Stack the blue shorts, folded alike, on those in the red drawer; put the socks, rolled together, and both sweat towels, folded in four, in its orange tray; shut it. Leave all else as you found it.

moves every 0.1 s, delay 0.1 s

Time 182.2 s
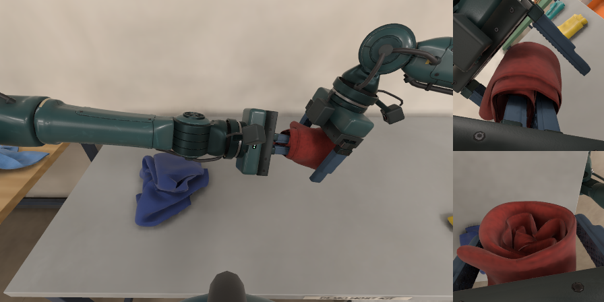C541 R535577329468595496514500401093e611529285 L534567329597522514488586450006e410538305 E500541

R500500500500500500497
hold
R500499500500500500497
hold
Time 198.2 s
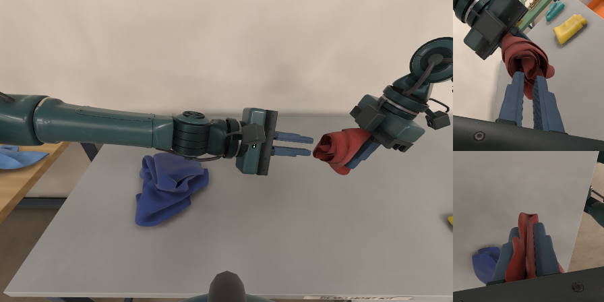C541 R560582332468595496514500401012e620534274 L534567329597522514487586450012e410538305 E500541

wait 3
R500500500
hold
hold
R511504498499498499500 L500500500482496498500
R522507496498495498500 L500500500465492496500
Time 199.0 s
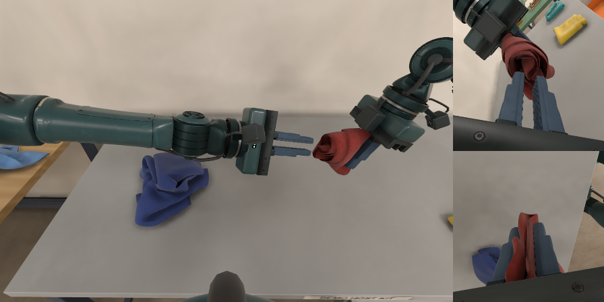C541 R561582332468595495515500401012e621535273 L534567329597522514488584447012e410538305 E500541

R526509495498494497500 L500501500459490495500
R525509496498495496500e503498494 L500501500459490495500
R524509496497495496500 L500500500459491495500
R523509495497494496500 L500500500459491495500
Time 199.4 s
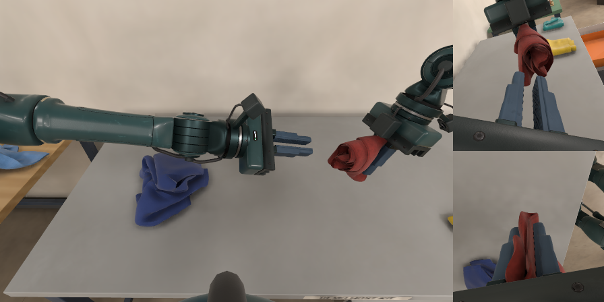C541 R572586330473596490522496403012e622535270 L534567329596523514505537407012e411537305 E500541

R523511495497494496500 L500500500459491495500
R522510495498495497500 L500500499460491495500
R521510495498495497500 L500500500460491495500
R521511495498494496500 L500500500459491495500
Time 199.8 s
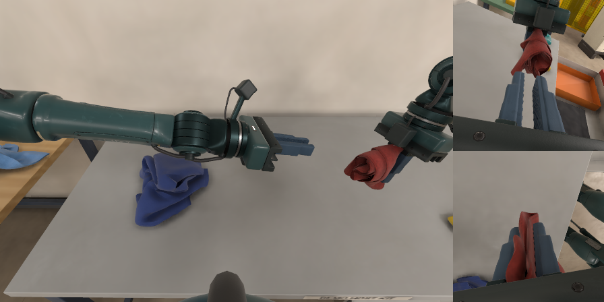C541 R582591328479596484530491405012e624536268 L534567328596523513519474405012e411536305 E500541

R520511495497494496500 L500500500459490495500
R519511495497494496500 L500500500460490495500
R519511495497495497500 L500500500459491495500e505483500
R519512494497495497500 L500501500459491495500
